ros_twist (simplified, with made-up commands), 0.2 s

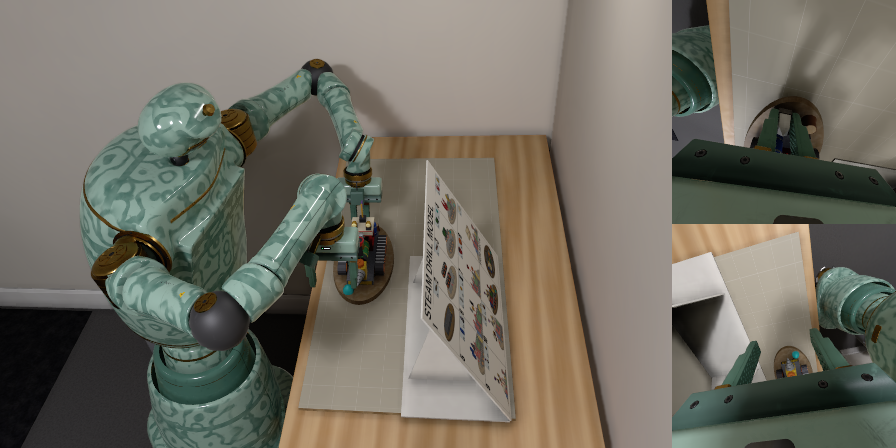R 454 -98 209, 0 0 -100, -98 -18 0, 70. L 391 270 36, 3 -17 -99, 98 19 -1, 17. Base. Camera 835 -980 1152, -29 71 -64, 95 30 -10

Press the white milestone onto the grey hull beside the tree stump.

right_twist: {linear: {x: 0.000, y: 0.000, z: 0.000}, angular: {x: 0.00, y: 0.00, z: 0.00}}
right_gripper: {position: 0.070}
left_twist: {linear: {x: 0.002, y: -0.001, z: -0.028}, angular: {x: 0.00, y: 0.00, z: 0.00}}
left_gripper: {position: 0.000}
cmd_vel: {linear: {x: 0.000, y: 0.000}, angular: {z: 0.00}}
